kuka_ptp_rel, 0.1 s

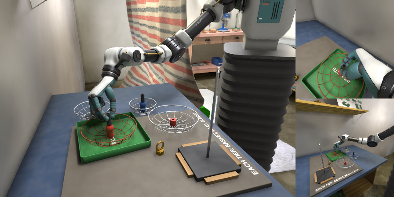R joints 29 40 66 44 -55 27, 590 -529 960, 26 37 -89, 82 -57 0, 9, tips 15 32 124, 24 55 125, 6 57 125, -10 42 57, -22 41 51. Torso joints 433. Base. Camera 1127 -207 1290, -87 -29 -40, -31 95 -2

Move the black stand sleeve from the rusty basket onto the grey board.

PTP_REL {A1 1.03, A2 -0.93, A3 1.99, A4 -2.67, A5 -2.73, A6 2.35}
GRIP(0.0)
